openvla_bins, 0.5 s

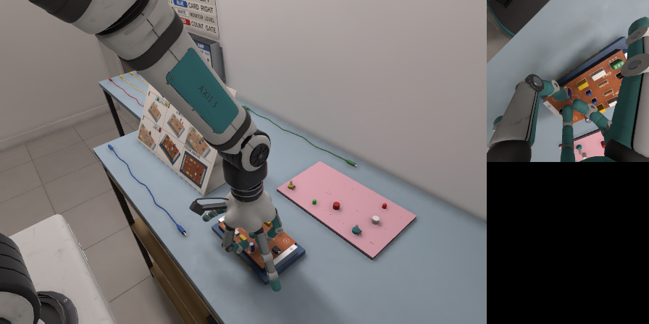R 17 172 667, 7 79 61, 77 -43 47, 16, tips 0 -16 133, 112 -37 129, 9 13 133, -10 13 133, -113 -37 129. Base. Camera 1403, -7 -79 -61

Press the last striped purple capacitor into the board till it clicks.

128 128 128 128 128 128 0 128 135 128 128 128 128 124 122 127 133 121 127 128 128 128 128 128 128
